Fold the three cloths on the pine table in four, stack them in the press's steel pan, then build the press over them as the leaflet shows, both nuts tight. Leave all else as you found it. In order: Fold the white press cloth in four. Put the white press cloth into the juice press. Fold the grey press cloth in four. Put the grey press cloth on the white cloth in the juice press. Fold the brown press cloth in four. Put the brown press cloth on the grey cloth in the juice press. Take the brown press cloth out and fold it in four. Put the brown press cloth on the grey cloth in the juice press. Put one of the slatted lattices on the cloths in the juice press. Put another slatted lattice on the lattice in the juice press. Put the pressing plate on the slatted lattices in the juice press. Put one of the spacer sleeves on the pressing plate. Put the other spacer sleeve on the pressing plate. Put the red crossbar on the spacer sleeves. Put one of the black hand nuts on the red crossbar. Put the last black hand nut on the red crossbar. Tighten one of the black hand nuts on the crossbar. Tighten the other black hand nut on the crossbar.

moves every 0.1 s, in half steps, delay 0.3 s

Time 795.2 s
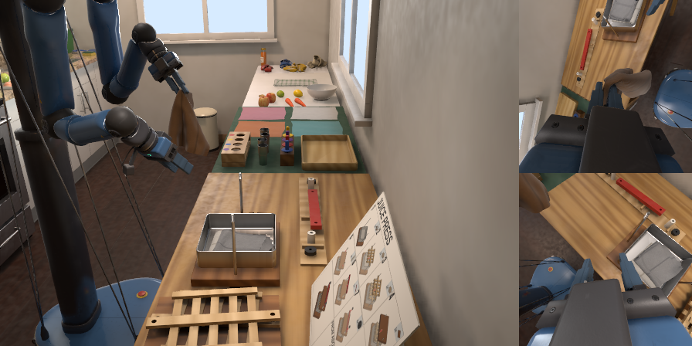C523 R443624549552574543576484436050e351595574 L437586612554576463417555492012e363596674

hold
hold
hold
R503500506504496496500 L506494500
R504500513510494493500 L514488500
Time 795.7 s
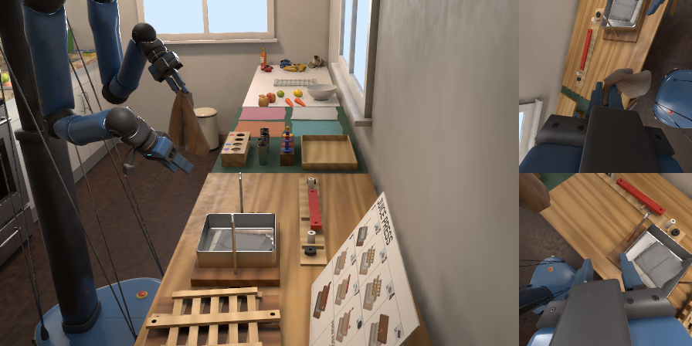C523 R443624549552574543576484436050e351595574 L437586612554576463417555492012e363596674

R505502517514492492500 L521486499500500497500
R507502519516488490500 L525484500
R508502523519486488500 L528480501500498497500
R508502526520484486500 L528478501501498496500
R508502526520484486500 L528478501501498496500
